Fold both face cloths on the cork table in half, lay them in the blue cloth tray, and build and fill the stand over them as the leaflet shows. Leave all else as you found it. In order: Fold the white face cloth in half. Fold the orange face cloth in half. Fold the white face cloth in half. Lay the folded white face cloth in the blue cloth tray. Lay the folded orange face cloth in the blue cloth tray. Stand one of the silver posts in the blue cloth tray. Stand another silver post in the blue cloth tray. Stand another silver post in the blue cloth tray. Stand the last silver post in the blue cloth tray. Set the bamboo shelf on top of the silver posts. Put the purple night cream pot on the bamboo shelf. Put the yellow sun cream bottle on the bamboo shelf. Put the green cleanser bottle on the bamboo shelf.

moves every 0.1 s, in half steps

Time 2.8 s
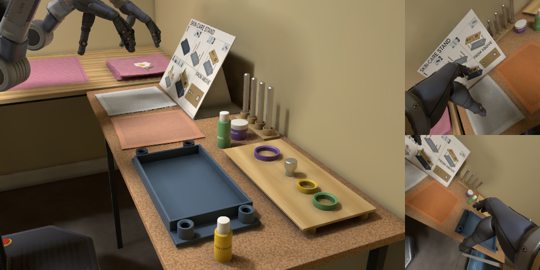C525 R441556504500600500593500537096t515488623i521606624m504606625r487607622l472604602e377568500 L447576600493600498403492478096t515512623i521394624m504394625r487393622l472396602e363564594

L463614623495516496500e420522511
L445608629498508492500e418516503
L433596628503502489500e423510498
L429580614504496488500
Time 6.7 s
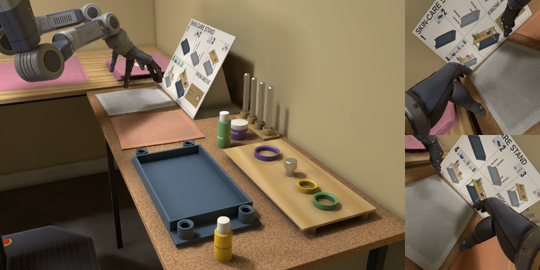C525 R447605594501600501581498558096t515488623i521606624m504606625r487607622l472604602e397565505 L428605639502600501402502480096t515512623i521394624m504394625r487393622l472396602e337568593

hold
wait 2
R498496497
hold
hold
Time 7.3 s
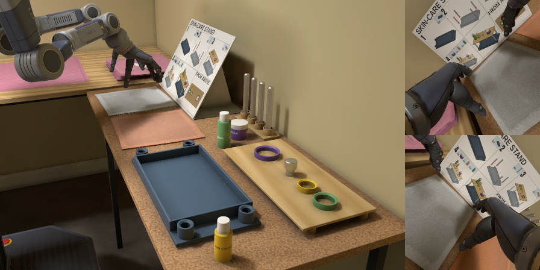C525 R447605594501600501581498558096t515488623i521606624m504606625r487607622l472604602e397565505 L428605639502600501402502480096t515512623i521394624m504394625r487393622l472396602e337568593

R499502498t500501500i500499500m500499500r500499500 L499500498t500499500i500501500m500501500r500501500
R497512499t500509501i500491501m500491500r500491500l500493504 L499510498t500491501i500509501m500509500r500509500l500507504
R497522499t500511501i500488501m500488500r500488500l500491505 L500522500t500489501i500513501m500512500r500512500l500509505
R497528499t500515501i500486501m500488500r500488500l501491504 L498528501500498500500t500485501i500514501m500512500r500512500l501509504
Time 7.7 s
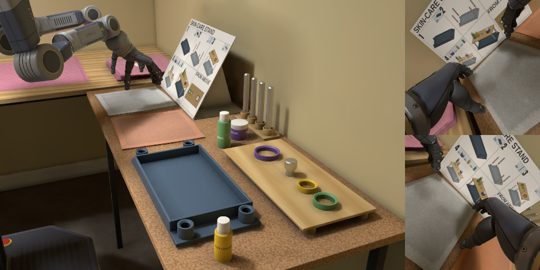C525 R447607594501600501581498558088t515495624i521597625m504599625r488599622l472599605e397565505 L428607639502600501402502480088t515505624i521403625m504401625r488401622l472401605e337568593

R500528500499500498500t500513500i500488500m500488500r500488500l501490504 L498528501t500487500i500512500m500512500r500512500l501510504
R500528500t500513500i500488500m500488500r500488500l500491503 L497528499t500487500i500512500m500512500r500512500l500509503
R498526501t500506500i500491500m500488500r500489500l500490502 L499526498t500494500i500509500m500512500r500512500l500510502
R498526501t500506500i500495500m500495500r500495500 L500526500t500494500i500505500m500505500r500505500
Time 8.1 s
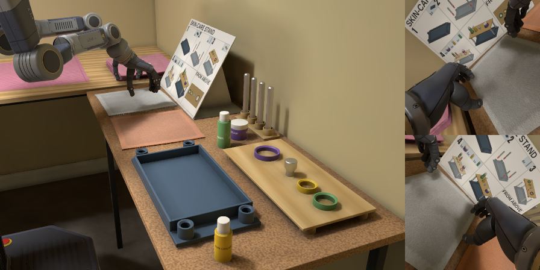C525 R447614595502600501581498558059t515510624i521583625m504584625r488585622l472587609e397565505 L428614639502600500402502479058t515490624i521418626m504416625r488415622l472413609e336568593

R498528501t500501500i500499500m500500499r500496500l500496500 L500526500t500499500i500500499m500499500r500504500l500504500
R500526500t500508500i500497500m500499500r500498500 L498526501t500492500i500503500m500501500
R499526498t500502500i500499500m500498500 L498526501t500498500i500501500m500502500
R499526498t500506499i500496499 L498526501t500494500i500504500
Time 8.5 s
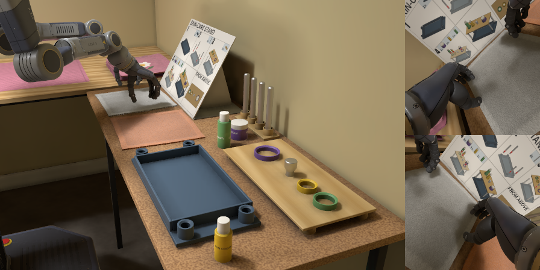C525 R448620595502600501581498558051t515515624i521580626m504582625r488581622l472583609e397565505 L428620639502600500402502479051t515485624i521420625m504418625r488419622l472417609e337568593

R497526499t500498500i500501500 L499524498t500502500i500499500
R500522500i500501500 L499522498i500499500m500501500
R500520500 L499522498
R499520498 L500520500
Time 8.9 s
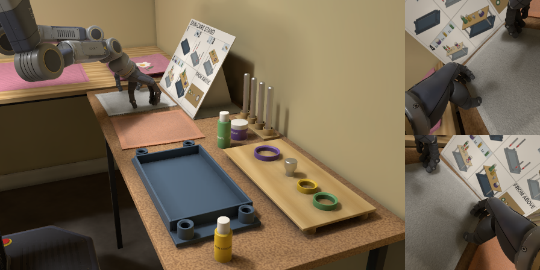C525 R448625595502600501581498558052t515514624i521580625m504581625r488581622l472583609e397565506 L428625639502600500402502479051t515486624i521420625m504419625r488419622l472417609e337568593

R499518498 L499518498
R499510498 L499510498
R498510497 L496510498
L497510499498500501500
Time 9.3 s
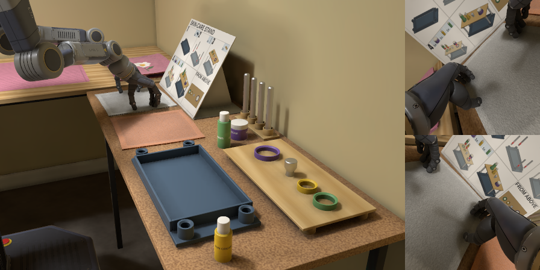C525 R448626595502600501581498558052t515513624i521580625m504581625r488581622l472583609e397565506 L428626639502600501402503479052t515487624i521420625m504420625r488419622l472417609e338568593

hold
Lm500499500
Rt500505500i500496500m500496500r500496500l500497500 Lt500495500i500504500m500504500r500504500l500503500
Ri500495500m500495500r500495500l500496500 Li500505500m500505500r500505500l500504500
Rr500495500 Lr500505500
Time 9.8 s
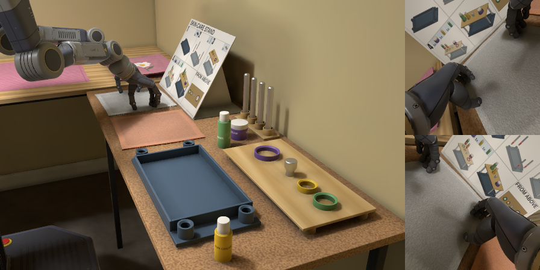C525 R448627595502600501581498558052t515513624i521579625m504580625r488579622l472582609e397565506 L428627640502600500402502479051t515487624i521421625m504421625r488421622l472418609e338568594

Ri500495500m500495500r500495500l500496500 Lt500499500i500505500m500505500r500505500l500504500
Ri500495500m500495500r500495500l500496500 Li500505500m500505500r500505500l500504500
R498510497i500495500m500495500r500495500l500496500 Li500505500m500505500r500505500l500504500
Rt501501500i500494500m500495500r500495500l500496500 Lt500499500i500505500m500505500r500505500l500504500
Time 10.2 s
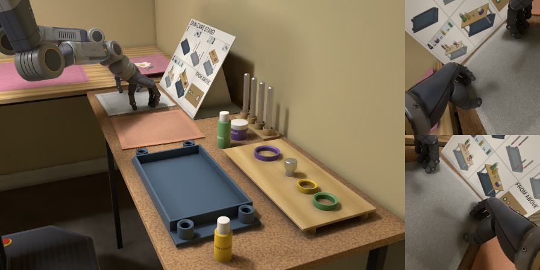C525 R448626595502600501581498558048t514513624i521575626m504575625r488572622l472576609e397565506 L428626640502600500402502479048t515488624i521425626m504425626r488428622l472424609e338568594

Ri500494500m500495500r500495500l500496500 Li500506500m500506500r500505500l500504500
Ri500494500m500494500r500495500l500496500 L493510497i500506500r500505500l500504500
Ri500493499r500495500l500495500 Li500507499m500506499r500505500l500505500
Ri500492499m500494499r500495500l500495500 Li500507499m500502499r500505500l500505500
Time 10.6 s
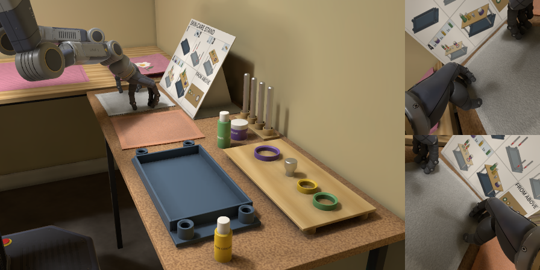C525 R448626596502600501581497558046t514511624i521571626m504572626r488566622l472571609e397565506 L429626640503600500402503479046t515489624i521429626m504427626r488434622l472429609e338568594

Ri500492499m500494499r500495500l500495500 Li500507499r500505500l500505500
Rm500494499r500495500l500494500 Lr500505500l500506500
Ri500494500m500495500r500495500l501494500 Li500506500r500505500l501506500
Ri500494500m500495500r500495500l501494500 Lr500505500l501506500
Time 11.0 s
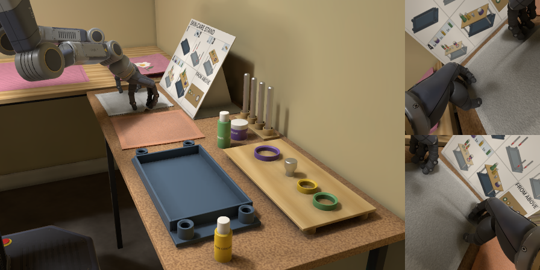C525 R448626596502600501581498558040t514512624i521566626m504568625r488560622l472564610e397565506 L429626639502600500402502479043t515488624i521432626m504428625r488440622l472436610e338568593

Ri500493500m500495500r500495500l500494500 Lt501496500i500502499r500503500l500504500
Rm500494499r500494500l500494500 Lt501490500i500505499m500502500r500495500l500497500
Ri500497499m500494499r500494500l500494500 Lt501485499i499507498m500503500
Rm500494499r500494500l500494500 Lt501481498i499510498m500504499
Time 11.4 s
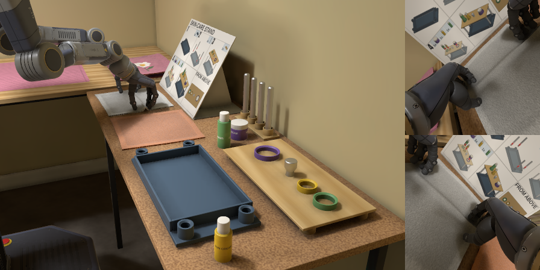C525 R448626596502600502581497558038t515511624i522564627m504563625r488553622l472557610e397565506 L428626639502600500402502479041t515487624i521432626m504429625r488439622l472436610e338568593

Rm500495500r500494500l500494500 Lm500504499r500499500l500499500
Rm500495500l500494500 Lt502482498i500509498m500505499r500502500l500502500
Rm500494500 Li500507499r500503500l500503500
Rt501509500i499495499m500498499r500507499l500504500 Lt501485498i500505499m500504500r500503500l500503500
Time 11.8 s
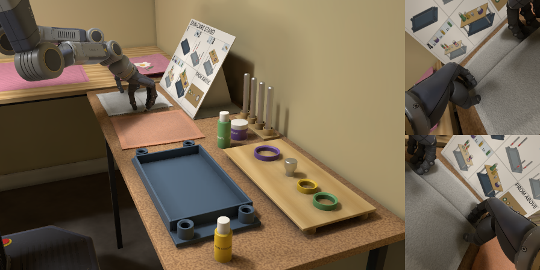C525 R448626596503600502581497558035t514512624i522564626m504561626r488548622l472550610e397565506 L428627639502600500402502479028t515480624i521441624m504433624r488439622l472437610e338568593

Rt501515499i499493498m500496498r500507499l501507499 Li500505499m500504500r500503500l500503500
Rt502520497i499490497m500495497r500505500l500506500 Lt501485497m500504500l500503500
Rt502521497i500491497m500493498l500502500 Lt501485497i500504499m500504499r500503500
Ri500492498r500499500l500499500 Lt502485497i500504499m500504499l500502500
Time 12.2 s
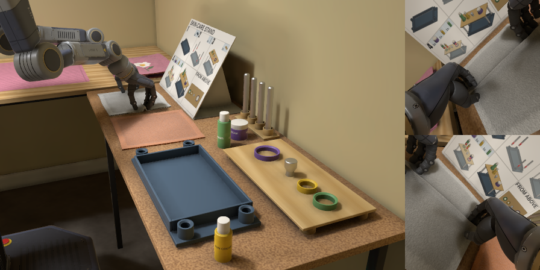C525 R447627595502600501581498558021t514521624i521556624m504557624r488554622l472556609e397565506 L428627639502600500402502479018t515473623i521445624m504436625r488442622l472440610e338568593

Rt502515498m500496499r500498500l500498500 Lm500504499r500502500l500502500
R500506496t501512498i500495499m500496499r500498500l500497500 L497504499r500502500
R496492493t501511498i500495499m500496499r500497500l500497500 L493490497t501493499i500503500m500503500r500502500l500502500
R490476492t501510498m500496499r500497500 L490474495t501493499m500503500r500502500l500502500
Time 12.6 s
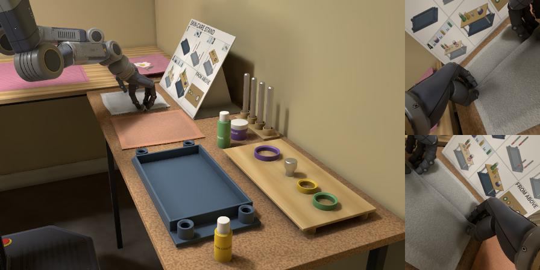C525 R447627595502600501581498558009t515530623i521553624m504555624r488552622l472554609e397565506 L428627639502600500402502479010t516468622i521446623m504438624r488444622l472442610e337568593

R486460492t500507499i499495500m500496500r500497500l500497500 L484458493t500494499i499505499m500503500r500502500l500503500
R482450490t500506499i499494499m500496500r500497500l500497500 L480450491t500494499i499506499m500504500r500503500l500503500
R485450491t500507499m500496500r500497500 L483452492r500503500l500503500
R489460493t501509498i500492498m501495499 L487460494t501493498i500507498m500503500r500503500l500503500
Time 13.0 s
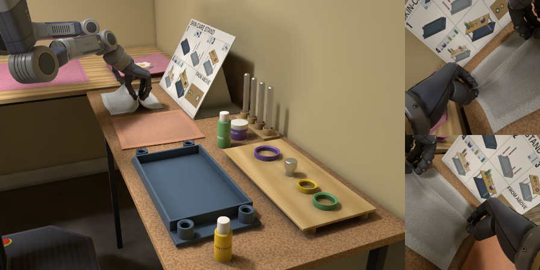C525 R444617594502600501581498558002t516533623i521550625m504550624r487548622l472550609e394566504 L425617638502600500402502479004t516465623i521447625m504443624r488448622l472446610e333568592

R493478497m501495499 L493478497t501492498i500508498m500503500r500503500l501503500
Rt501510497i499492498m501495499
R499500498t500511497i499492497m500495499 Li499508498m500503500r500502500l500502500
Rt500512497i499492497m500495499 Lt500491497i499509497m500503499r500503500l500502500
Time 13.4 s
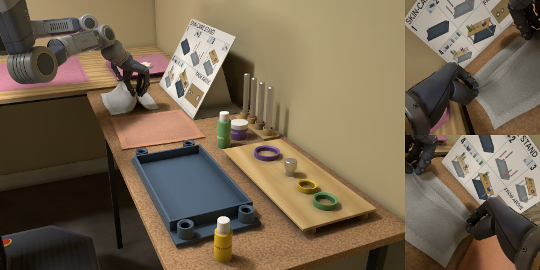C525 R443614593502600501581498558001t516532624i521549625m504548625r488547622l472549609e393566503 L424614638502600500402502479002t516464623i521448626m504445624r488450622l473449610e332568592

Rt500513497i499492497m500494498 L497498499i499510496m500503499l500502500
Ri499491497 Lt500490497m500503499
Rt500514496
hold
Ri498491496
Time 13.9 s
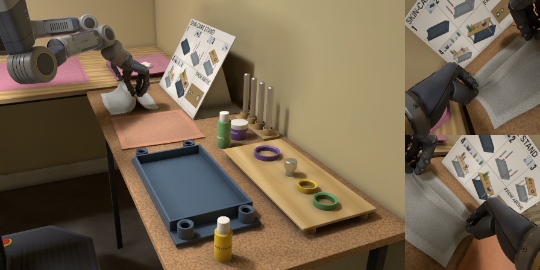C525 R443614593502600501581498558000t516533624i521549625m504547626r488547622l472549609e393566503 L424614638502600500402502479000t516463623i522448626m504448624r488453622l473451610e332568592

hold
R498498497 L498498497
R489482493 L486482492
R473460486 L471460487
R457440479 L458438481
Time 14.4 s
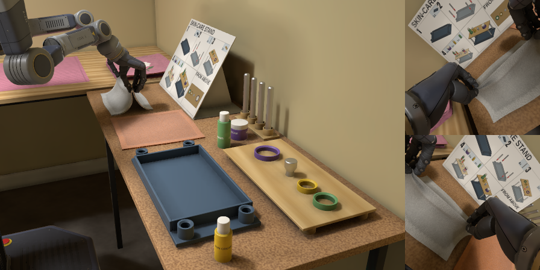C525 R440608592502600501581498558000t516533624i521549625m504547626r488547622l472549609e391567502 L420608636502600500402502479000t516463623i522448626m504448624r488453622l473451610e329567592

R445426475498498501500 L446424477501500502500
R442418474498498504500 L442418474499500503500
R448422476 L446422477499500505500
R485462491498500504500 L483462492499500505500
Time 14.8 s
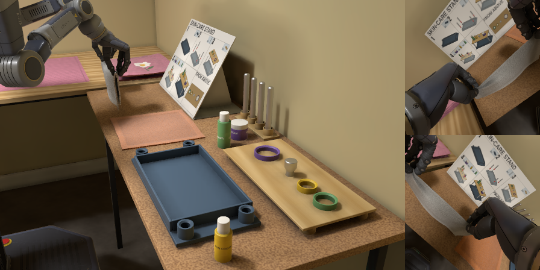C525 R428592587501600500581499559000t516533624i521549625m504547626r488547622l472549609e387568500 L409592631500600500402500479000t516463623i522448626m504448624r488453622l473451610e321566590

R528514511496500505500 L528512511499500505500
R554544523494500506500 L554544523498500508500
R560550525497500507500 L558550526498500508500
R556550522497500507500 L552550524500500507500
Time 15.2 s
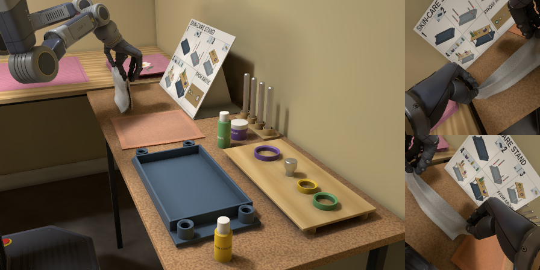C525 R438599591496600497581505559000t516533624i521549625m504547626r488547622l472549609e394566504 L418600635495600499402495479000t516463623i522448626m504448624r488453622l473451610e333568592

R550550521494500506500e551484525 L547546520500500507500
R547548520494500509500 L545546520498500508500
R549548519494500509500 L545546520499500510500
R547548520494500509500 L545546520500500512500
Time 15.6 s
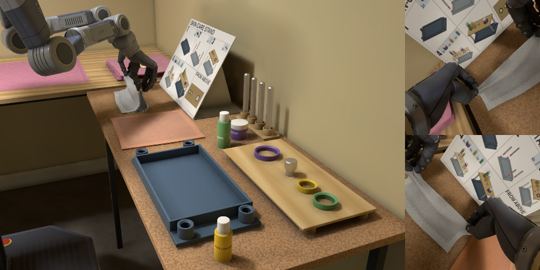C525 R449611596490599491580514558000t516533624i521549625m504547626r488547622l472549609e404562510 L430612640487599497403487479000t516463623i522448626m504449624r488453622l473451610e346568596

R545548520495500510500 L542544519498500513500e570488511
R541544517495500510500t501514496 L538542517497500511500
R537540515494500509500 L534538514499500510500
R532536513495500508500 L530534515499500510500
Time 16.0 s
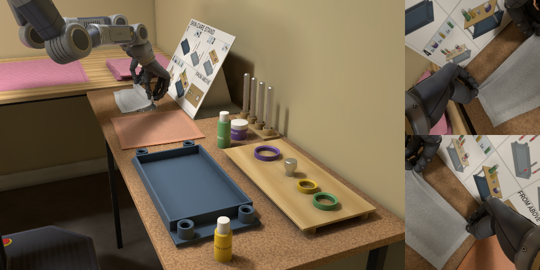C525 R458621600482597486579523557000t516533624i521549625m504547626r488547622l472549609e412556519 L438621644478597495405477480000t516463623i522449626m504449624r488453622l473451610e360565598

R528532511495500508500 L525530510498500508500
R518520506 L516518507500500504500i498510497
R507506500
hold
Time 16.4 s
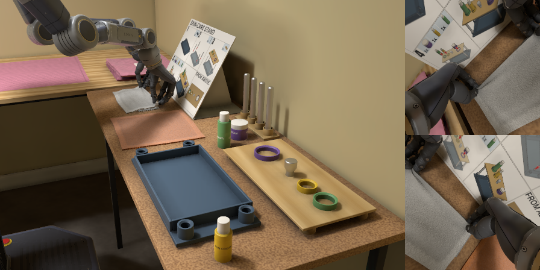C525 R461624601479597485578526557000t516533624i521549625m504547626r488547622l472549609e416552525 L441624645475597495406474480000t515463623i521449626m504449624r488453622l473451610e366563601

Lt501490497i499510496m500501500
hold
hold
Rt500508497i500497499m500502499r499506501l499505501 Lt501496499i499504499m500495501r499494501l498495501
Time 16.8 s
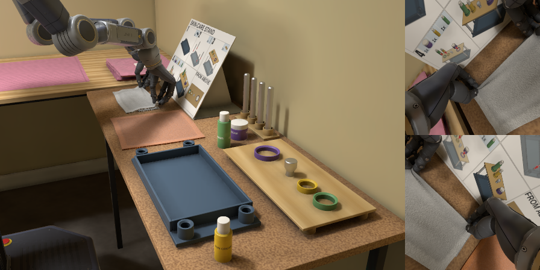C525 R461624601479597485578526557000t516533624i521549625m504547626r488547622l472549609e416552525 L441624645475597495406474480000t515462623i522449626m504449624r488453622l472451610e366563601

R499496498t499495499i501515502m500513500r499520502l497517502 L499496498t500510501i500487501m500485502r499480502l497482502
R498492497t499483500i500525501m500528500r499529501l500530500 L499492498t500522502i500474500m500474502r500470500l499472501
R498492497t499479501i500528500m500531501r500527499 L497492499t500524501i500473499m500479500r500476500l502472499
R499492498t500484501i499520499m500521500r501516498 L499492498i500480499m500484500r501488498
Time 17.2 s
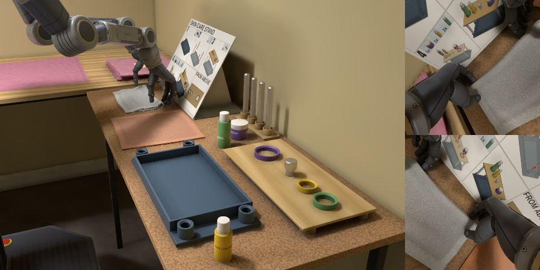C525 R461623601479597485578526557043t515517625i521574626m504576626r486576622l471578610e416552524 L441623646475597495406474480042t515483625i521425626m504425625r487425623l471422611e366563601

R498488501i500510499r501508499l502508499 L499490498r501492499l502493498
R497472499 L499474498t500502500l500498499
R498454497 L498454497
R499436487 L501436486r500499500l500499500
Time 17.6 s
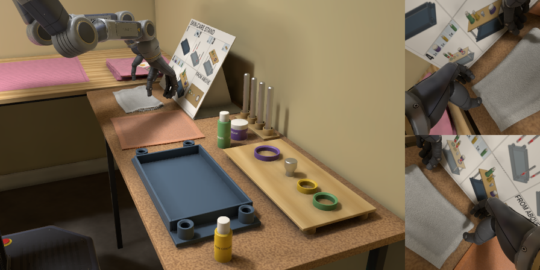C525 R461618601480597485578525557052t515513625i521580625m504580626r487580622l473583610e416553523 L441618645475597495405474480052t515487624i521419626m504420626r488419622l472418609e366563600

R501428471502502499500 L504426472501502497500
R505446443504502495500 L509444445501502495500
R510472412505504492500 L513472414501504490500
R511490395506504491500 L516490399501504490500
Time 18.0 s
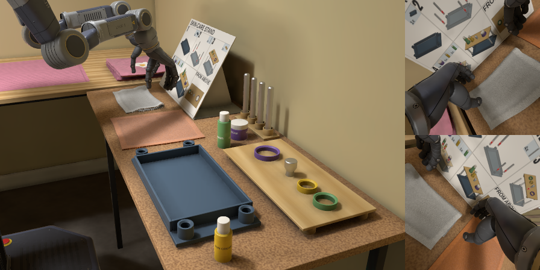C525 R463606587484598489581520556052t515513625i521580625m504580626r487581622l473583610e412558512 L444607632480598496404480482052t515487624i521419626m504420626r488419622l472417609e362564597

R510496390505504490500 L518494395501504490500
R510498393505504490500 L518496395500504488500
R511498395505504492500 L517498398502504487500
R511498395505504492500 L517498398502504487500
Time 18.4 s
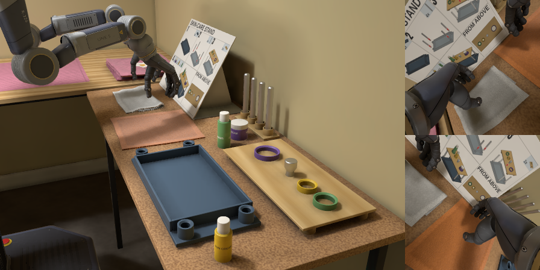C525 R466606564490599494583512554052t515513625i521580625m504580626r487581622l473583610e396566499 L448606609488599498402488484052t515487624i521419626m504420626r488419622l472417609e354566593

R511498395505504490500 L517498398500504488500
R511498395505504490500 L517496398501504490500
R511498395505504490500 L517496398503504489500
R511496402504504491500 L517498405502504487500
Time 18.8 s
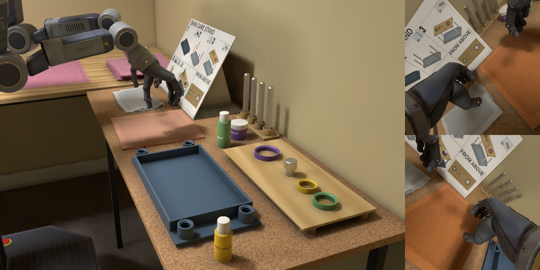C525 R469606541498600499586503552052t515513625i521580625m504580626r487581622l473583610e380568496 L453605587497600500401497487052t515487624i521419626m504420626r488419622l472417609e352567592

R510496412505504492500 L513498414501504490500
R508498432503502493500 L509498434500502493500
R504500453501502495500 L507498454500502493500
R500498474 L503498475
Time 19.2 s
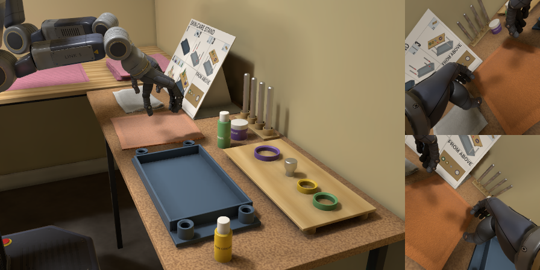C525 R471605528502600501587498550052t515513625i521580625m504580626r487581622l473583610e374568497 L455605574502600501401502489052t515487624i521419626m504420626r488419622l472417609e353566590

R499498491500500500500
hold
hold
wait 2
R497498502
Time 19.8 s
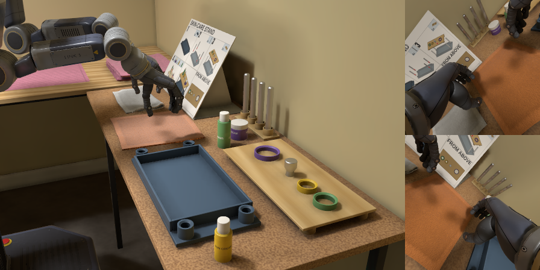C525 R471605527502600501586498550052t515513625i521580625m504580626r487581622l473583610e374568497 L455605574502600500401502489052t515487624i521419626m504420626r488419622l472417609e353566590

L498500504
hold
hold
hold
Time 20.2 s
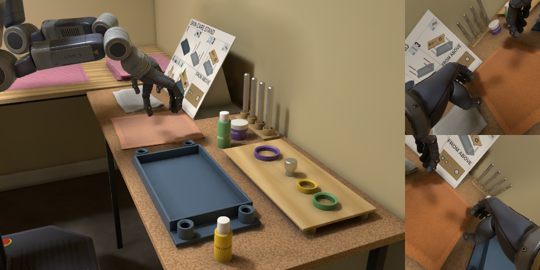C525 R470605527502600501586498550052t515513625i521580625m504580626r487581622l473583610e373568497 L455605574502600500401502489052t515487624i521419626m504420626r488419622l472417609e353566590

R499520503 L498518501
R500542504 L500540500
R502560503 L501560502
R505568504 L501568502
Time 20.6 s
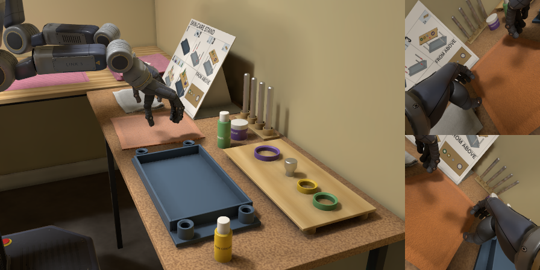C525 R471613528502600501586498550052t515513625i521580625m504580626r487581622l473583609e373568497 L456613574502600501401502489052t515487624i521419626m504420626r488419622l472417609e352566590

R502564503 L501566502
R499554503 L500554500
R500540500 L498540501
R500526500 L498526501
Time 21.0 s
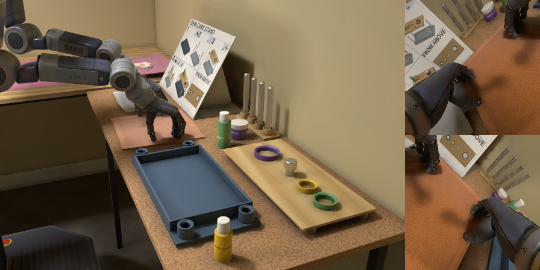C525 R472626528502600501586498550052t515513625i521580625m504580626r487581622l473583610e374568497 L456626574502600500401502489052t515487624i521419626m504420626r488419622l472417609e353566590

R497512499 L498512501
R496508500500498500500 Lm500499500
Rm500501500
Rt499501500 Li500501500
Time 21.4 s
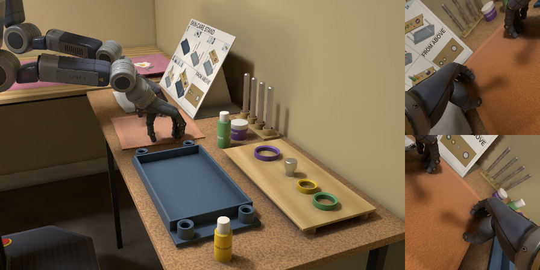C525 R472626528502600501586498551053t516512625i521580625m504580625r487581622l473583610e375568497 L456626574503600500401503489052t515487624i521420626m504420625r488419622l472417609e354566590

Rt499506500i500496500m500496500r500495500l500497500 Lt500495500i500504500m500504500r500504500l500503500
Ri500495500m500495500l500496500 Li500505500m500505500r500505500l500504500
Rt499505500r500495500 Li500505500r500505500
Rt500501500i500495500m500495500r500494500l500496500 Li500506500m500505500r500505500l500504500
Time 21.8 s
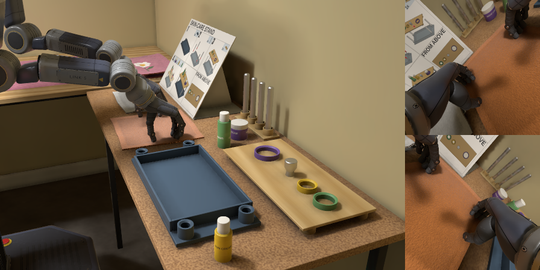C525 R472626529502600501586498551049t515513625i521577626m504577625r487576622l473579609e375568497 L456626574502600500401502489049t515487624i521423626m504424625r488424622l472421609e354566590

Ri500495500m500495500r500494500 Li500506500m500505500r500505500l500504500
Ri500494500m500495500r500494500l500496500 Li500506500m500505500r500506500l500504500
Rt500501500i500494500m500494500r500494500l500496500 Lt500499500i500507500m500506500r500506500l500504500
Ri500494500m500494500r500494500 Li500507499m500506500r500506500l500504500
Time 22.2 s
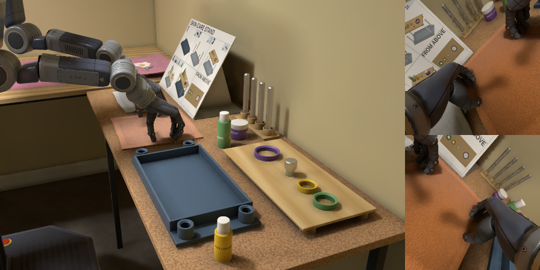C525 R472626529502600501586498551047t515511624i521573626m504573626r487569622l473575609e375568497 L457626574503600500401503489045t514488624i521427626m504428626r488430622l472425609e354566590

Ri500493500m500494500r500494500l500496500 Li500508499m500506499r500506500l500504500
Ri500493499m500493499r500494500l500496500 Li500508499m500506499r500506500l500505500
Ri500492499m500493499r500494500l500496500 Lm500506500r500506500l500505500
Ri500492499m500493499r500494500l500495500 Li499506500m500505500r500506500l500505500
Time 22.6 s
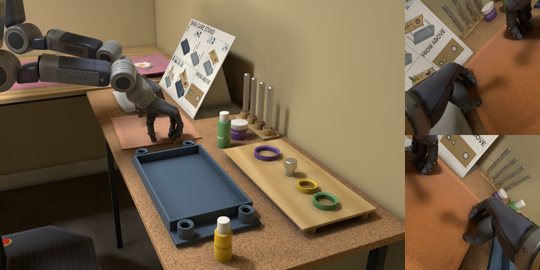C525 R472626529502600501586498551040t515511624i521566626m504567626r487561622l472570610e375568497 L457626574503600500401503489039t514488624i522435626m504434626r488438622l472432609e354566590

Rm500494500r500494500l500495500 Li499506500m500505500r500506500l500506500
Ri500494500m500494500r500494500l500494500 Li500506500m500506499r500506500l500506500
Ri499494500m500494500r500494499l500494500 Li500507499m500506499r500506500l500506500
Ri499493499m500493499r500494499l500494500 Li500507499m500506499r500506500l500506500
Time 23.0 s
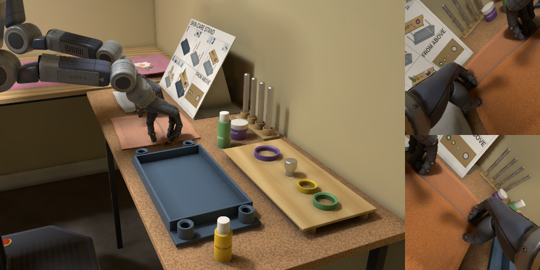C525 R472626529502600501586497551037t515511625i521562626m504563626r487553622l472563610e375568497 L457626574503600500401503489034t514489624i521440626m504439626r488446622l472439610e354566590

Ri500492499m500493499r500494500l500494500 Li500507499m500506499r500506499l501506500
Ri500491499m500499499r500495500l500494500 Li500506500m500505500r500506499l501506500
Rr500496500l500494500 Li500506500m500505500r500505500l500506500
Ri500492499l500494500 Li500507499m500505500l500506500
